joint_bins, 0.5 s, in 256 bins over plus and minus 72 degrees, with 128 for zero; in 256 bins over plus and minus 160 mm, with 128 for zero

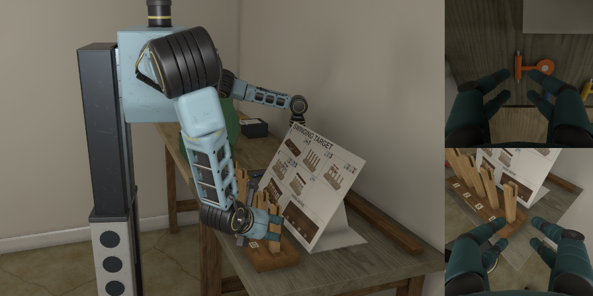R joints -33 108 -41 119 54 37 82, 298 -294 170, 49 67 -55, 84 -54 9, 35, tips 19 -26 131, 19 26 131, -19 25 131, -19 -25 131. L joints 42 40 -49 60 57 -78 24, 528 365 85, 0 0 -100, -97 -24 0, 26, tips 18 21 131, 19 -20 131, -19 -21 131, -19 21 131. Torso joints 850. Base. Camera 145 -1137 669, 6 94 -33, 100 -6 0

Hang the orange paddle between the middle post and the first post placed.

128 128 128 128 128 128 128 81 128 128 128 128 128 128 128 128 128 128 128 128 128 123 127 119 127 133 125 58 128 128 128 128 128 128 128 128 128 128 128 128 128 128 128 128
